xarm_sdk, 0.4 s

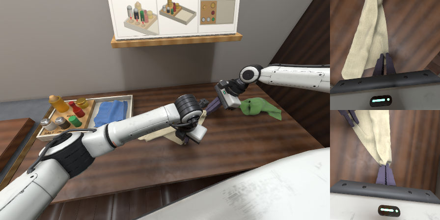R 454 -359 828, 20 31 -93, 97 -20 14, 2. L 356 -192 816, 13 -17 -98, -84 -54 -2, 8. Base. Head -19 49. Camera 144 -25 1302, 63 -21 -75, -32 -95 0
right.set_servo_cartesian([453.9, -358.6, 827.8, 171.5, -20.2, 81.1])
right.set_gripper_position(14)
left.set_servo_cartesian([355.5, -192.3, 815.6, -179.1, -12.0, -57.2])
left.set_gripper_position(54)
base.move(0.0, 0.0, 0.0)
head.move(-18.8, 48.7)

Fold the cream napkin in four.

right.set_servo_cartesian([454.1, -358.9, 827.4, 171.5, -20.2, 81.2])
right.set_gripper_position(2)
left.set_servo_cartesian([353.4, -193.0, 813.5, -179.4, -11.8, -57.1])
base.move(0.1, 0.1, 0.0)
head.move(-18.7, 48.7)
